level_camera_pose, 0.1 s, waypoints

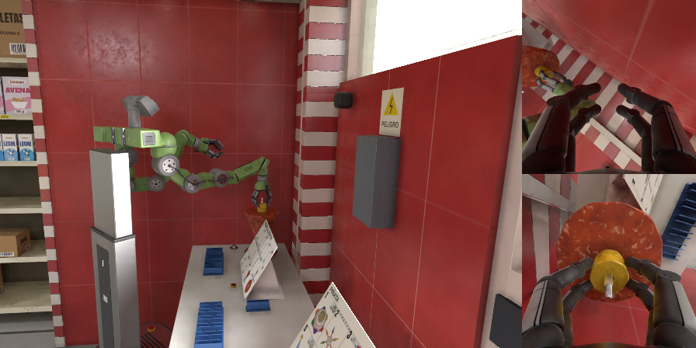R 14 545 2021, 0 100 -1, -93 0 -36, 44, tips 19 -30 147, 18 30 146, -18 32 147, -18 -31 147. L -253 226 2093, 82 35 45, 2 -81 59, 23, tips 19 19 146, 18 -20 147, -18 -20 147, -18 20 147. Base. Camera 864, 0 17 98, 100 -1 0
R504636755500600499407500464044t500500500i500500500m500500500r500500500 L437556773582535545502419559023t500500500i500500500m500500500r500500500 B500500500

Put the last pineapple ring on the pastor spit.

R504636755501600499407500464056t500492500i500507500m500507500r500493500 L437556773582535546502419558023t500500501m500499500 B500500501
